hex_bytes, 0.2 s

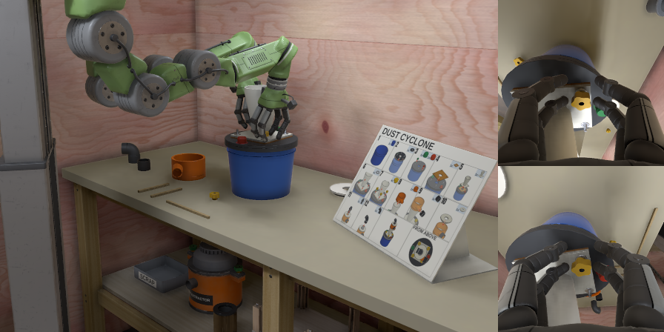R 59 386 1764, -14 98 16, -76 0 -65, 38, tips 18 -27 147, 18 27 147, -18 27 147, -18 -27 147. L 20 386 1942, 15 98 -14, 73 -1 68, 38, tips 18 27 147, 18 -27 147, -18 -27 147, -18 27 147. Base. Camera 594, 0 27 96, 100 0 0

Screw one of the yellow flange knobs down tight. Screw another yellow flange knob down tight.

8057FC8068128007E2CF48007E27F380080B7F48008067F58007FC7F58008017FB7E98067E7CA18008217F38007E57F48007ED7F48008237F4800800800
